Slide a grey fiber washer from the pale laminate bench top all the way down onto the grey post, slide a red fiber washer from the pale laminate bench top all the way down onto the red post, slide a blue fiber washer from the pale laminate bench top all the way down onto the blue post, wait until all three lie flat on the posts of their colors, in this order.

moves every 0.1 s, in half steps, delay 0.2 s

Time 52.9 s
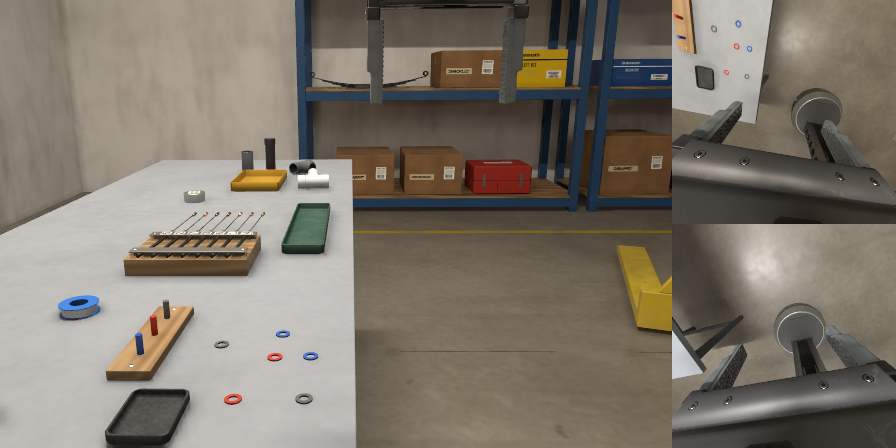C515 R623506390500600500600500497110e676420346 L523507387500600500600500497110e509429325

hold
R500504500 L500502500
R500512500e500512500 L500512500e500512500
R502524499e500526500 L500524500e500526500
R502536499e501538497 L500538500e502538499
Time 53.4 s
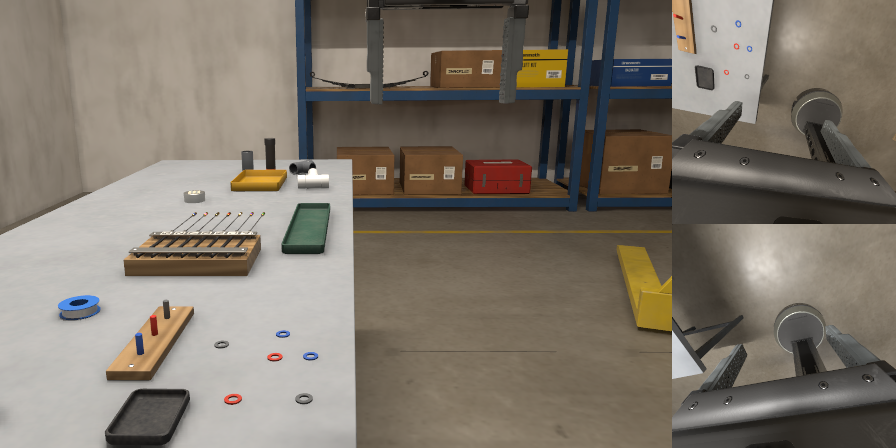C515 R623506390500600500600500497110e676421346 L523507387500600500600500497110e509429325

R500546500e500544500 L500546500e500546500
R500556500e500550504 L502556499e496552502
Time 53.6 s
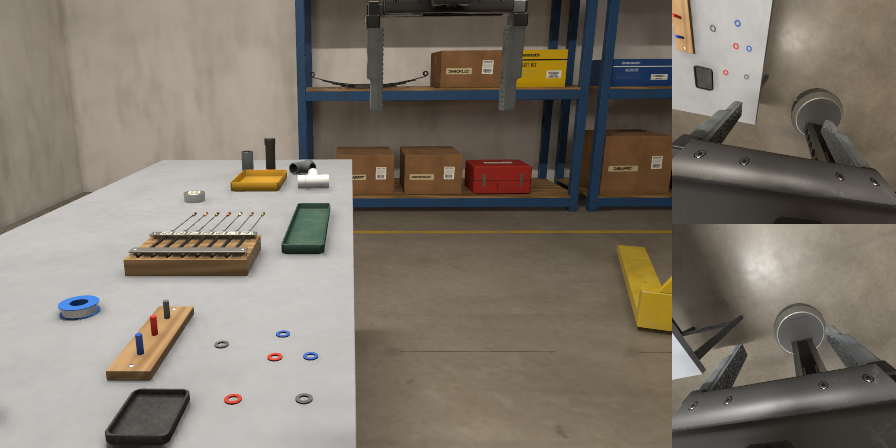C515 R623509390500600500600500497110e676423346 L523510387500600500600500497110e509432325

R500556500e500550504 L502556499e496552502
R500550500e501546502 L500548500e498548501
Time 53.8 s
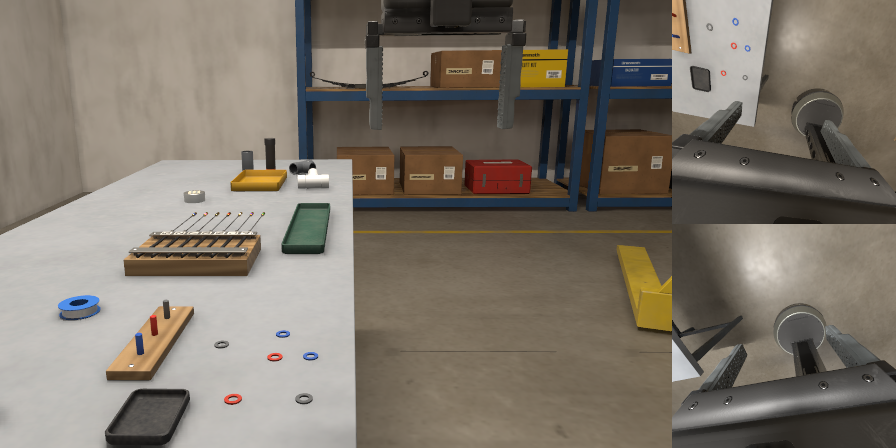C515 R623513390500600500600500497110e676427346 L523514387500600500600500497110e509436325

R500544500e500544500 L500542500e500544500
R502544499e500544500 L502544499e500544500
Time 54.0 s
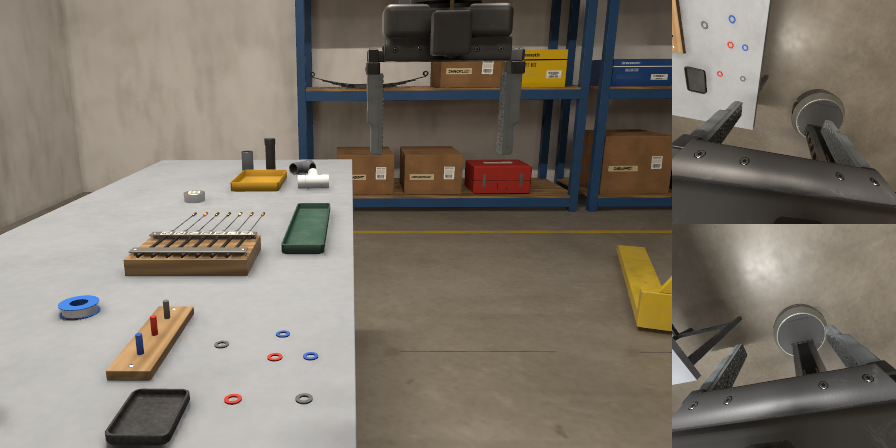C515 R623519390500600500600500497110e676433347 L523521387500600500600500497110e509442326

R502544499e500544500 L502546499e500546500
R502542499e500544500 L500544500e500544500
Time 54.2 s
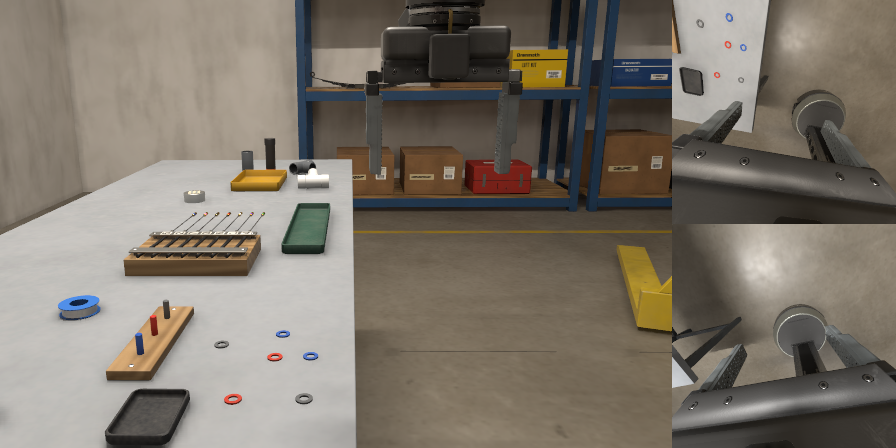C515 R623524391500600500600500497110e676437347 L523525387500600500600500497110e509446326

R500542500e500544500 L500542500e500542500
R500544500e500544500 L500542500e500544500
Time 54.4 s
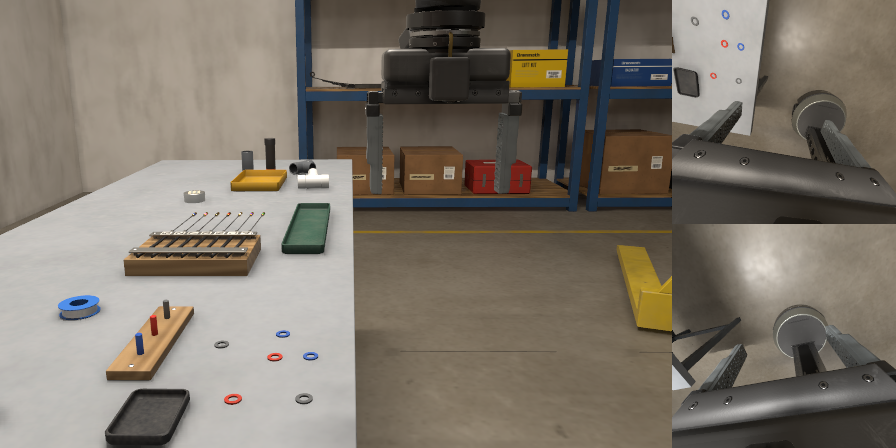C515 R623528390500600500600500497110e676441347 L523530386500600500600500497110e509451326

R500544500e500544500 L502542499e500544500
R500542500e500544500 L500542500e500544500
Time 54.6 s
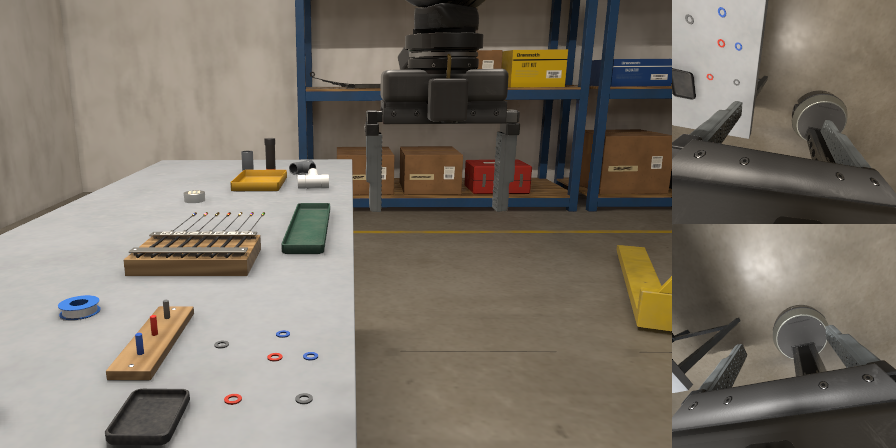C515 R623532390500600500600500497110e676446347 L523534387500600500600500497110e509455325

R500542500e500544500 L500542500e500544500
R502544499e500544500 L500544500e500544500
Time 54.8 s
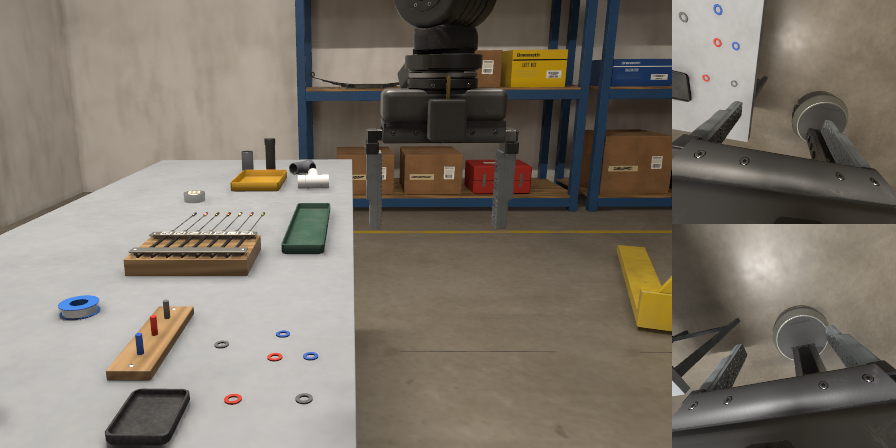C515 R623537390500600500600500497110e676450347 L523538387500600500600500497110e509459326

R502542499e499542498 L500542500e502542499
R500540500e499544498 L500542500e502542499
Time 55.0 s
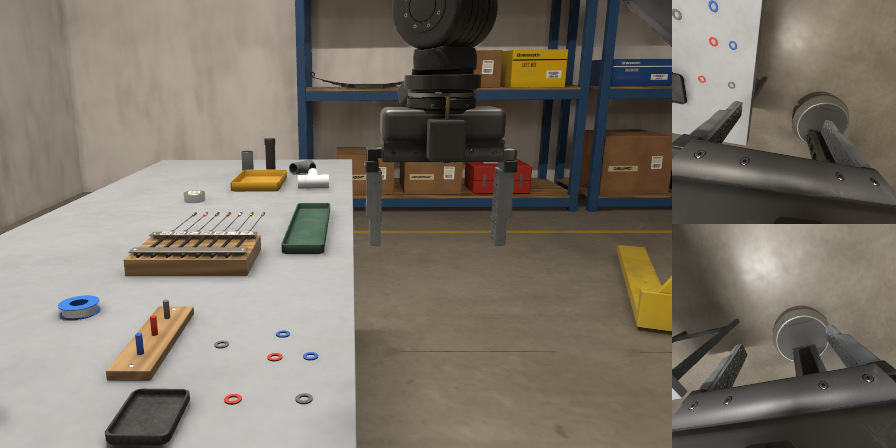C515 R623541390500600500600500497110e676455347 L523543387500600500600500497110e509464326

R500534500e500542496 L502534499e504540498
R500524500e500532496 L502524499e506532498
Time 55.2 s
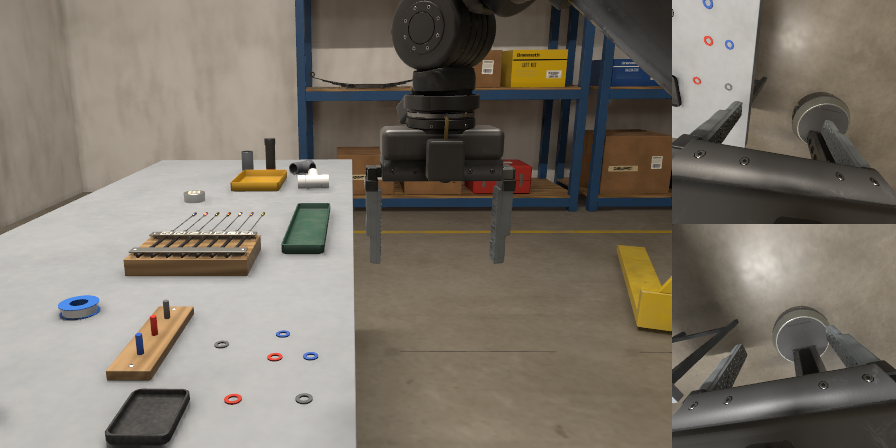C515 R623546390500600500600500497110e676459347 L523547387500600500600500497110e509468326

R502512499
hold
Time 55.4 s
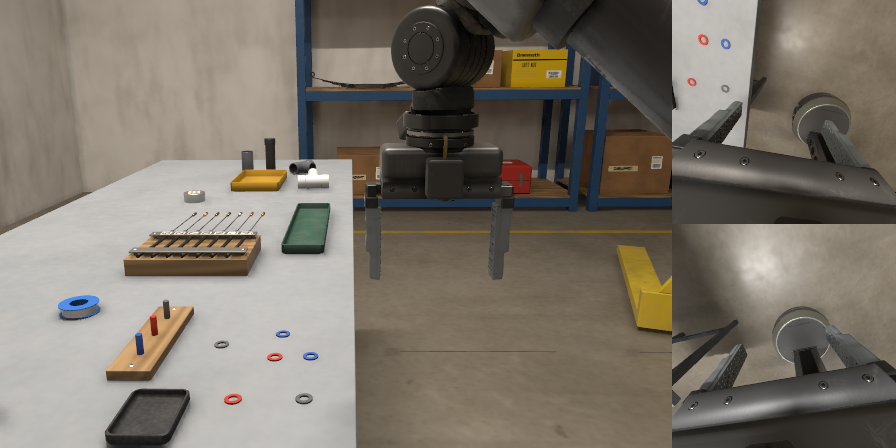C515 R623550390500600500600500497110e676463346 L523551387500600500600500497110e509472325

hold
R500502500
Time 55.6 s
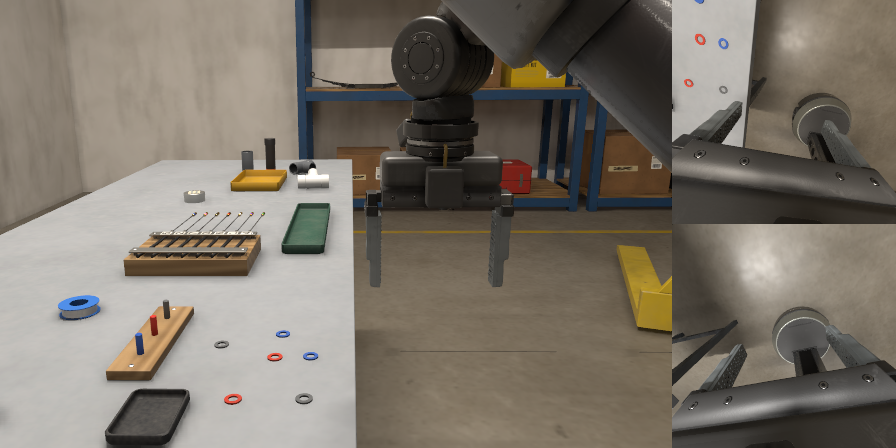C515 R623551391500600500600500497110e676466346 L523552387500600500600500497110e510474325

hold
hold
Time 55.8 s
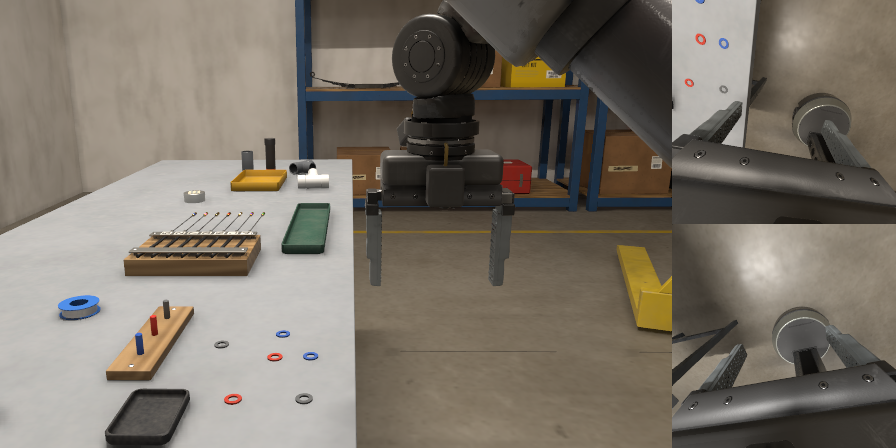C515 R624551390500600500600500497110e676465346 L523552387500600500600500497110e509474325

L480506509507496501487
L459510520514490503473
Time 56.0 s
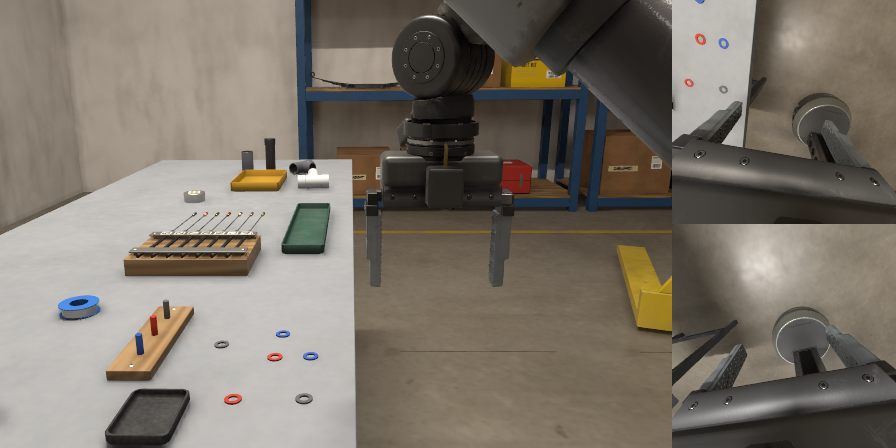C515 R623551390500600500600500497110e676465346 L523552387500600500600500497110e509474325

L433516531518488501500
L418520538518488501472
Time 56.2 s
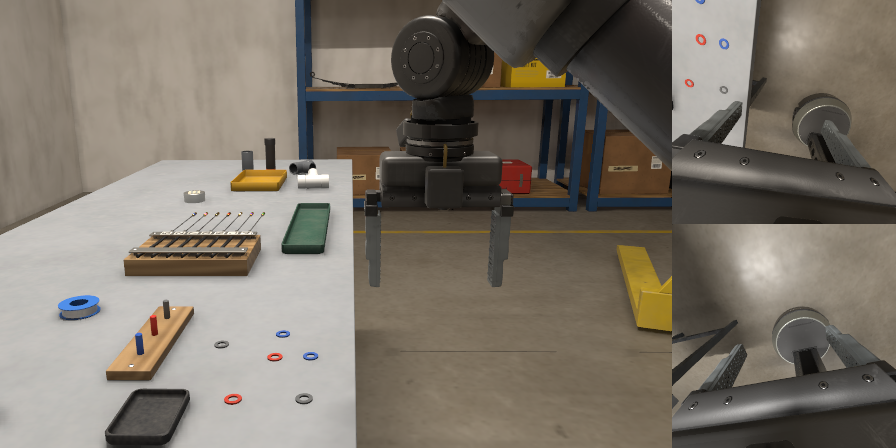C515 R624551390500600500600500497110e676465346 L522552387500600501600500498110e509475325

L407522542519488503500
L403522542519486503487
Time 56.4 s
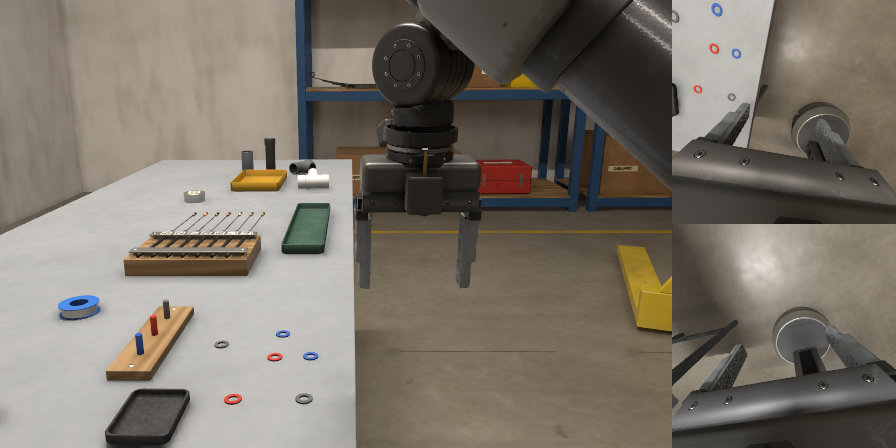C515 R623551390500600500600500497110e676465346 L516554390499600507600501502083e506477323

L403520542519486503500
L401522543519488503487
